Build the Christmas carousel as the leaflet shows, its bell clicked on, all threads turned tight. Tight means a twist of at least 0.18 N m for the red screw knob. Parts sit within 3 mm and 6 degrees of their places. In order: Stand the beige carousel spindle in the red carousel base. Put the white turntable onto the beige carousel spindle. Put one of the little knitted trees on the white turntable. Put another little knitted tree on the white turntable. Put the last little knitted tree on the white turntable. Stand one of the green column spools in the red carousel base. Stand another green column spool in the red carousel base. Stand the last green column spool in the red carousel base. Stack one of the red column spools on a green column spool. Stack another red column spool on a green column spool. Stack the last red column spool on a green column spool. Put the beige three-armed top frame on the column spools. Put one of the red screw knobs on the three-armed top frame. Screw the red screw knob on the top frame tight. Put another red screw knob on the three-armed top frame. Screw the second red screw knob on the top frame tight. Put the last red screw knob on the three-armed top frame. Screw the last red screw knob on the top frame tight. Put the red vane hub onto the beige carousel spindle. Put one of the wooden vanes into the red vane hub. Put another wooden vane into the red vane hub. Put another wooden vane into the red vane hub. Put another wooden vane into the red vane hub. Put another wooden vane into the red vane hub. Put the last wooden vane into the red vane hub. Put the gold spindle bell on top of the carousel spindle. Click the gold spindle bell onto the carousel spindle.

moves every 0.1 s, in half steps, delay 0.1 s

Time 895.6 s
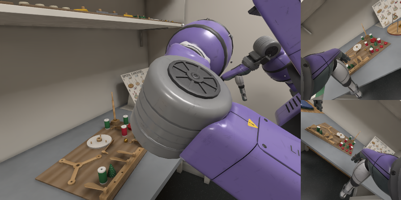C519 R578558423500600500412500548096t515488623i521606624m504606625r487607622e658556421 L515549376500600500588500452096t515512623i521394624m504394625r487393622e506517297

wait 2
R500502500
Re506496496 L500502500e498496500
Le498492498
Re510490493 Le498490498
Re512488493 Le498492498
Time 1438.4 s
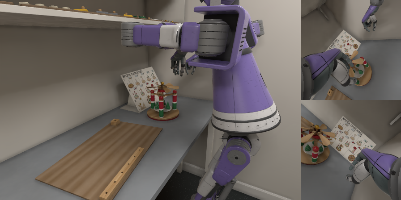C519 R569560573500600500408500539007t515531624i515563625m506543574r490540566e653491529 L538546500501600500535500406037t515479624i524427626m506427626r490460566e481493438

hold
hold
hold
hold
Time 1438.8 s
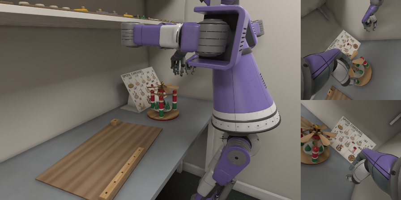C519 R569560573500600500408500539007t515531624i515563625m506543574r490540566e653491529 L538546500501600500535500406037t515479624i524427626m506427626r490460566e481493438

hold
hold
hold
hold
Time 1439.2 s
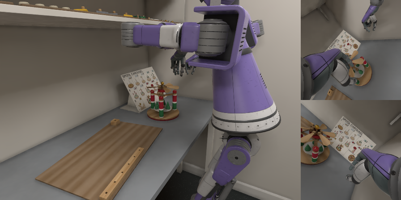C519 R569560573500600500408500539007t515531624i515563625m506543574r490540566e653491529 L538546500501600500535500406037t515479624i524427626m506427626r490460566e481493438

done
